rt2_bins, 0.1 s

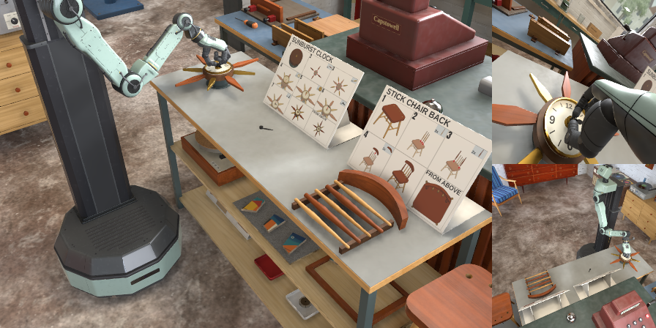R 39 602 84, 2 3 -100, 41 91 4, 1, tips 23 41 129, 25 68 130, 8 54 75, -13 51 67. Base. Camera 1886 -411 1105, -69 42 -60, 55 83 -5

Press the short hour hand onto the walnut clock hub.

0 128 128 126 128 128 128 255 128 128 128 128 128 128 128 128 128 128 128 128 128 128 128
